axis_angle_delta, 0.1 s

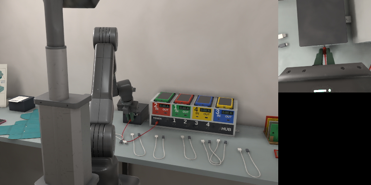R 663 89 42, 41 0 -91, 0 -100 0, 10. Base. Camera -848 -440 641, 92 29 -27, 30 -95 1

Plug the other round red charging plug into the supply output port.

position: 1.6 0.1 0.1; rotation: 0.14 -0.98 0.10 0.9; gripper: 0.0
base: 0.0 0.0 0.0
